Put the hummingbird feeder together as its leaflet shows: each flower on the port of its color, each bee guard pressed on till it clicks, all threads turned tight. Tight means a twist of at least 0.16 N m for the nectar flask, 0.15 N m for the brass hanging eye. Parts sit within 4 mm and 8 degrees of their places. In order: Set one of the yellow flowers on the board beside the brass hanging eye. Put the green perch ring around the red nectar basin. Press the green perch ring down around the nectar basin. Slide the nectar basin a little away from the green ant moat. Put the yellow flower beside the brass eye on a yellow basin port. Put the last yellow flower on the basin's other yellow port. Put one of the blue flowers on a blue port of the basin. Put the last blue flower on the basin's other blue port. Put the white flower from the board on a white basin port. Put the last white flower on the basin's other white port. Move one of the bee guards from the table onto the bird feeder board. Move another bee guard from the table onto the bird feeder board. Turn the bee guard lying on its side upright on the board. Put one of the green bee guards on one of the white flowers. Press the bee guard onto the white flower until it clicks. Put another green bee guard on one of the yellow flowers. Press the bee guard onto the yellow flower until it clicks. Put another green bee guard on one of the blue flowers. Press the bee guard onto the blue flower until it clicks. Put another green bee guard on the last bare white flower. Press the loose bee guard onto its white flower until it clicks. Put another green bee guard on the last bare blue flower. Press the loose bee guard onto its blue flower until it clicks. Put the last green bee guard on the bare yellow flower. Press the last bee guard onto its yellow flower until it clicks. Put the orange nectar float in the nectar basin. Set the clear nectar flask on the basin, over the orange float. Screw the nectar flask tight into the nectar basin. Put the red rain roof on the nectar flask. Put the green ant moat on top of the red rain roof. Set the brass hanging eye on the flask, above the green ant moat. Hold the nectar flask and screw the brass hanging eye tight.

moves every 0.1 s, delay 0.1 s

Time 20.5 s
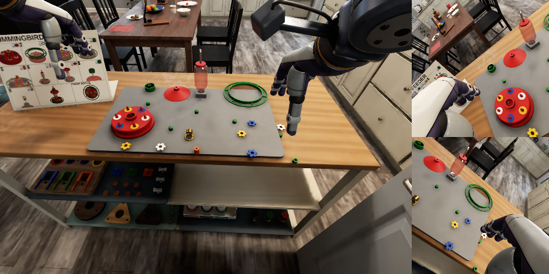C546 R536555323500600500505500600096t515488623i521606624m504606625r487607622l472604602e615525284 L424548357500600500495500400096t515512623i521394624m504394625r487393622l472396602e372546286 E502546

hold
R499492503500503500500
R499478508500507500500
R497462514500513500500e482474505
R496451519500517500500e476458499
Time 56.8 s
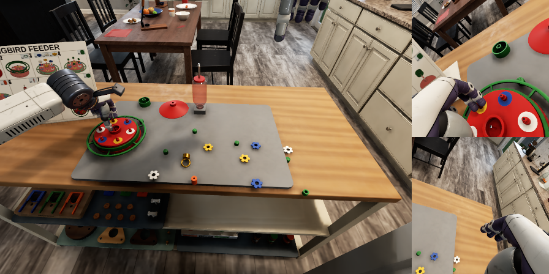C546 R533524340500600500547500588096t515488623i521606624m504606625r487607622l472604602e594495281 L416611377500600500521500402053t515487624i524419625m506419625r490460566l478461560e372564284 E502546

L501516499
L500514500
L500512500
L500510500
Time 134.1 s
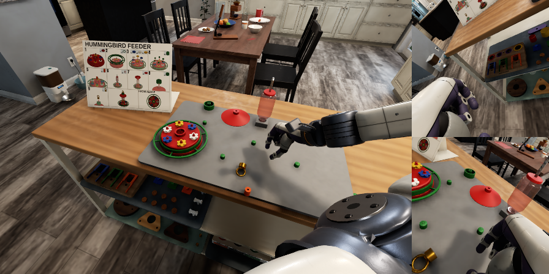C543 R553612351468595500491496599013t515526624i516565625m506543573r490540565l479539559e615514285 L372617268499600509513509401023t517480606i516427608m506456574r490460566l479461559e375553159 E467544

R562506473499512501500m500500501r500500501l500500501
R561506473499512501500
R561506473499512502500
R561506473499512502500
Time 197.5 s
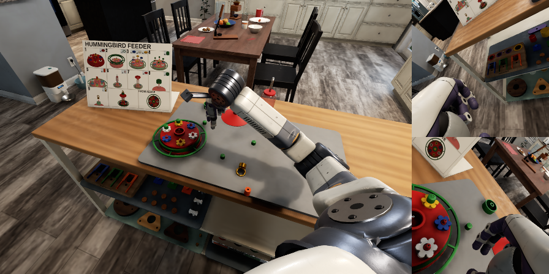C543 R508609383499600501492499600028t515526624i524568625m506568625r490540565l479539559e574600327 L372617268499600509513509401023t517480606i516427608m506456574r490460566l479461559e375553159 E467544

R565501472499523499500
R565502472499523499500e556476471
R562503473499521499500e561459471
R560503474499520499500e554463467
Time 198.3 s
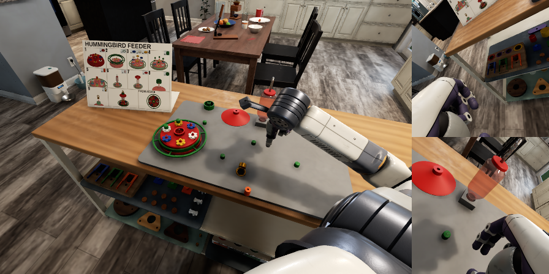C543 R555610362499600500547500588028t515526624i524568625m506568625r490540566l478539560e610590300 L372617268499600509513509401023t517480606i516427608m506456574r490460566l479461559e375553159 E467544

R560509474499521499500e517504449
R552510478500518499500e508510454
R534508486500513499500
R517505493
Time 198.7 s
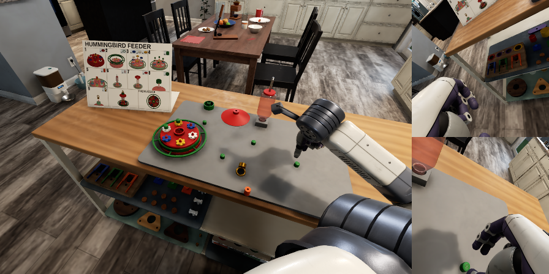C543 R577614352499600500568500573028t515526624i524568625m506568625r490540566l478539560e615594281 L372616268499600509513509401023t517480606i516427608m506456574r490460566l479461559e375553159 E467544

hold
hold
hold
R497511502500502500500
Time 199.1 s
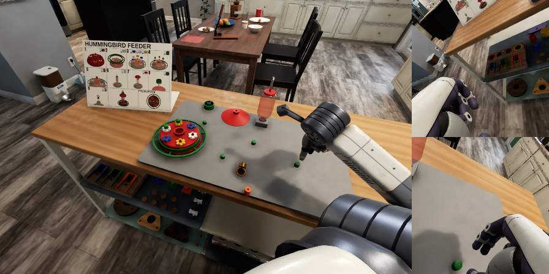C543 R579614351500600500571500571028t515526624i524568625m506568625r490540566l478539560e615595277 L372616268499600509513509401023t517480606i516427608m506456574r490460566l479461559e375553159 E467544

R495522503500503500500
R496528503500503500500
R498526502
R499522500
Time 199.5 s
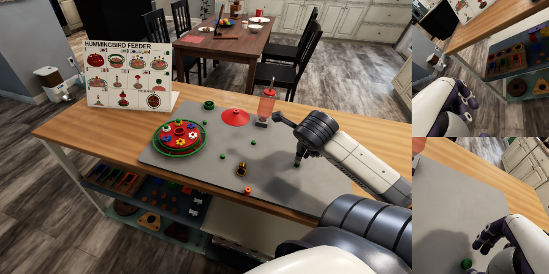C544 R578623352500600500573500568028t515526624i524568625m506568625r490540566l478539560e615597276 L372616268499600509513509401023t517480606i516427608m506456574r490460566l479461559e375553159 E467544

R500518500e499501495
R500510500e501499497
hold
hold
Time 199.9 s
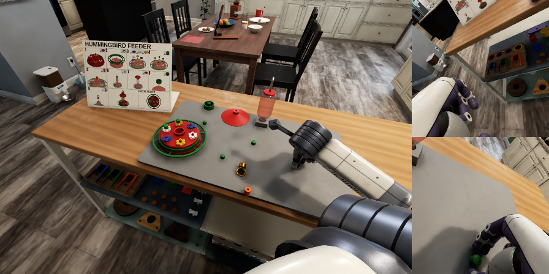C543 R578628352500600500573500568028t515526624i524568625m506568625r490540566l478539560e615597274 L372617268499600509513509401023t517480606i516427608m506456574r490460566l479461559e375553159 E467544

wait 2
Rt500505500i500495500m500496500
hold
Rt500505500i500495500m500496500
Rt500505500i500495500m500496500
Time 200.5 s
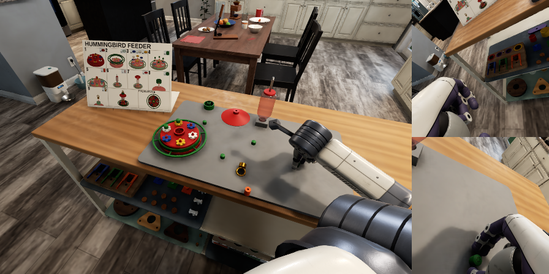C543 R578628352500600500573500568021t515529624i524564625m506566625r490540566l478539560e615597274 L372616268499600509513509401023t517480606i516427608m506456574r490460566l479461559e375553159 E467544

Rt500504500i500495500m500496500
Rt500504500i500495500m500496500
Rt500505500i500495500m500496500
Rt500500499i500499500m500498500
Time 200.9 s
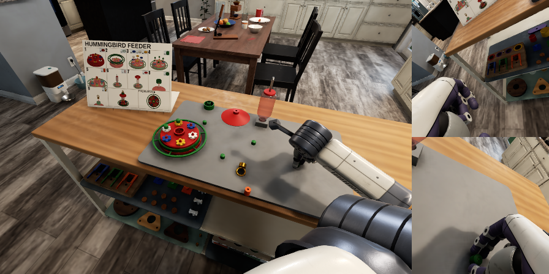C543 R578628352500600500573500568012t515533625i524559626m506561625r490540566l478539560e615597274 L372616268499600509513509401023t517480606i516427608m506456574r490460566l479461559e375553159 E467544

Rt501505498i499498499m500499499r500500499l500500499
Rt501510497i499496498m500497498r500500497l501500497
Rt501514496i499494498m500495498
Ri499494498m500495498r500500497
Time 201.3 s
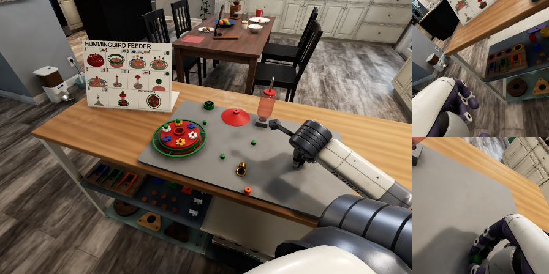C543 R578628352500600500573500568010t515535624i524558625m506561625r490540564l479539558e615597274 L372616268499600509513509401023t517480606i516427608m506456574r490460566l479461559e375553159 E467544

R499496500i499493498m500494498r500500497l501500497
R497488501500499500500
R484481507500494500500r500500497
R466479516500486500500r500500497l500500498
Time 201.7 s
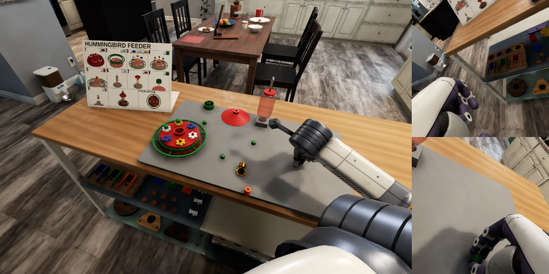C543 R577626352500600500573500569009t515535624i524557625m507560625r491540561l479539555e615597275 L372616268499600509513509401023t517480606i516427608m506456574r490460566l479461559e375553159 E467544

R449479523500480500500e497477552
R441479526500477500500
R443481525500478500500r499501498l500501498
R453485521500482500500
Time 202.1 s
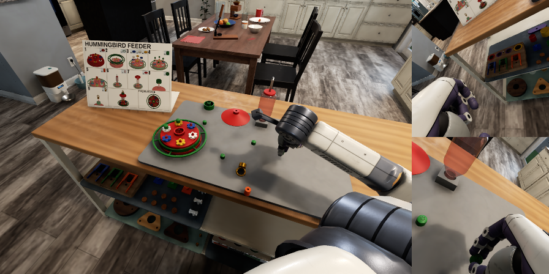C543 R561618360500600500556500583008t515535624i524557625m507560625r491540559l479539553e614589293 L372616268499600509513509401023t517480606i516427608m506456574r490460566l479461559e375553159 E467544

R460488517500485501500e491463539
R464490516500486501500
R464490516500486501500m499494497r500502499l500501499e482498526
R462491517500485501500e473525522
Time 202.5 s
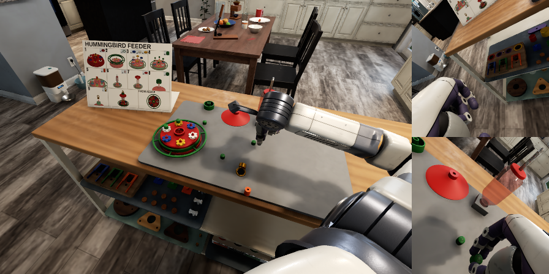C543 R544613367501600500536500593008t515535624i524557625m507560625r490540557l479540552e611576309 L372617268499600509513509401023t517480606i516427608m506456574r490460566l479461559e375553159 E467544

R459492518500484501500e467532522
R453492521500482500500
R443491525500479500500
R437493527500477501500
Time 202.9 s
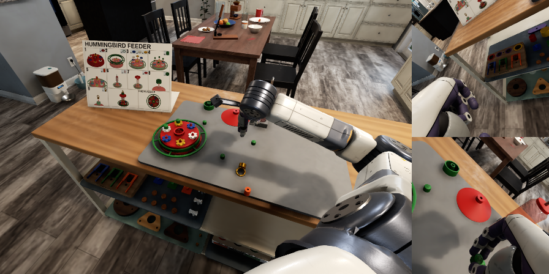C543 R529610374500600500516500599008t515535624i524557625m506560625r490542556l478541551e598586319 L372617268499600509513509401023t517480606i516427608m506456574r490460566l479461559e374553159 E467544

R435496529501476501500
R436502528501476501500
R437506527501476500500
R443511525500478500500
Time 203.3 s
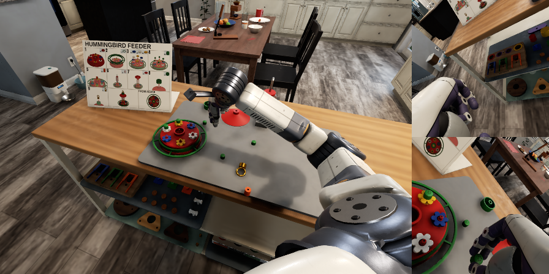C543 R504608385500600500484500599008t515535624i524557625m506560624r490542556l478541551e578593330 L372617268499600509513509401023t517480606i516427608m506456574r490460566l479461559e375553159 E467544

R453514521501482501500
R471512513501489501500
R488507506501495501500
R499502501
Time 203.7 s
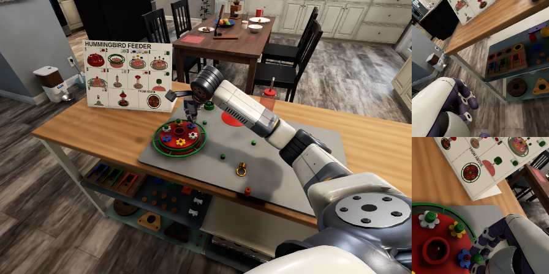C544 R486612393501600500460501592008t515535624i524557625m506560624r490542556l478541551e564594334 L373617268499600509513509401023t517480606i516427608m506456574r490460566l479461559e375553159 E467544

R502501500500500501500
R501501500
hold
hold
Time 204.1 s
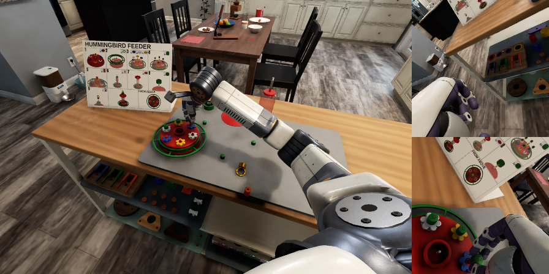C543 R485613394500600500459500591008t515535624i524557625m506560624r490542556l478541551e563595334 L372617268499600509513509401023t517480606i516427608m506456574r490460566l479461559e375553159 E467544

R500504501
R499509502
R499513502
R500513501
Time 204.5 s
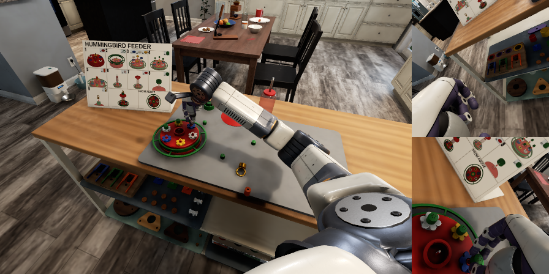C543 R485614394500600500459500591008t515535624i524557625m506560624r490542556l478541551e563595334 L372617268499600509513509401023t517480606i516427608m506456574r490460566l479461559e375553159 E467544

R500509500
hold
R500504501
hold
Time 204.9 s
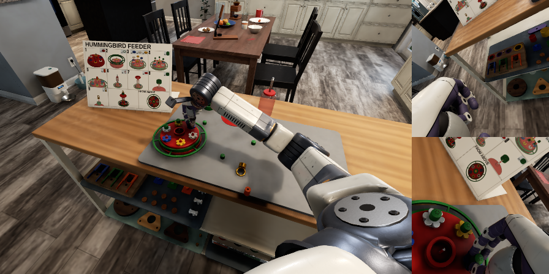C543 R485618394500600500459500591008t515535624i524557625m506559624r490542556l478541551e563597334 L372617268499600509513509401023t517480606i516427608m506456574r490460566l479461559e375553159 E467544

Rt502512496i498494497m500496499r500501499l500501500
R501500501t501506499i499497499m500498500r500501500
R501497501t499500500i500500501m500499500r500499500l500499500
R501495501t500498500i500502500m500502500r500499500l500499500
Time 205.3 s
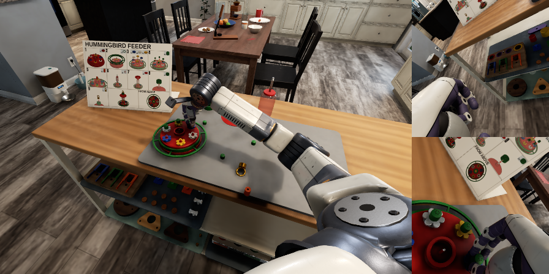C543 R485618394500600500459500591008t515535624i524557625m506559624r490543556l478542551e563597333 L372617268499600509513509401023t517480606i516427608m506456574r490460566l479461559e375553159 E467544

R500493501t500497500i500503500m500503500
R500494500
hold
Ri500503500r500500503l501499503
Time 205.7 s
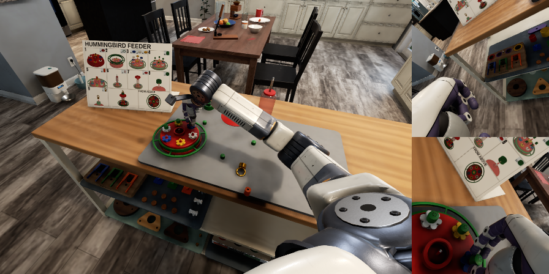C543 R485615395500600500459500591014t515532625i524560626m506562625r490542556l478541551e563596334 L372617268499600509513509401023t517480606i516427608m506456574r490460566l479461559e375553159 E467544

Rt500499500r500499503
R500500500r500499507l501499506
Rt500506500i499494500m501496501r500499508l501499507
Rt500506500i499494500
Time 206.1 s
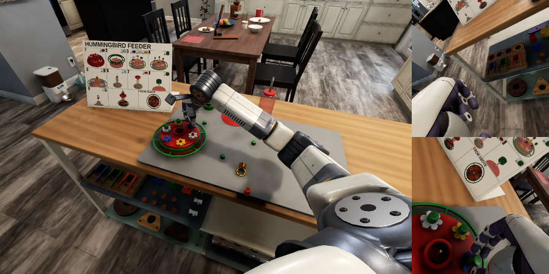C543 R485615394500600500459500591017t515531625i524562626m506563625r490541560l479540554e563596334 L372617268499600509513509401023t517480606i516427608m506456574r490460566l479461559e375553159 E467544

Rt500506500i500494500l500500503
Rt500501500i500499500m500494500
Rt500502499i500498499m500498499
R500501500t501509497i499495498m499496498r500500499l500500499
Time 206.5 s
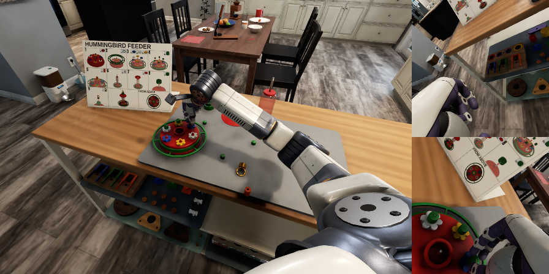C543 R485615394500600500459500591008t515535625i524558626m507559626r490540566l479539560e563596334 L372617268499600509513509401023t517480606i516427608m506456574r490460566l479461559e375553159 E467544

Rt501510497r500500498l500500498
R500502500r500500497l500500497
R500504500m500496498r500500497
R500507500t500504499
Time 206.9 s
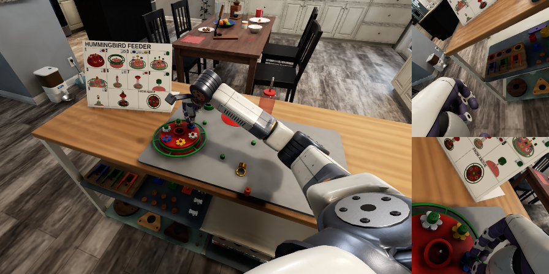C543 R485615394500600500459500591002t515539624i524554625m506558625r490540564l478539558e563596334 L372617268499600509513509401023t517480606i516427608m506456574r490460566l479461559e375553159 E467544

R500510500
R500513500
R500515500
hold
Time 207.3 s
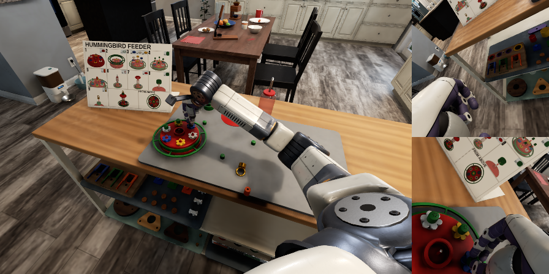C543 R485616395499600501459499591002t515539624i524554625m506557625r490540562l478539557e563596334 L372617268499600509513509401023t517480606i516427608m506456574r490460566l479461559e374553160 E467544

Rt500505499i499498500m500497499
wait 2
R500507501t500503499i500499499m500498499
R500501501t501500500i500500499m501500500
R500500501t500497500i500502500m500502500
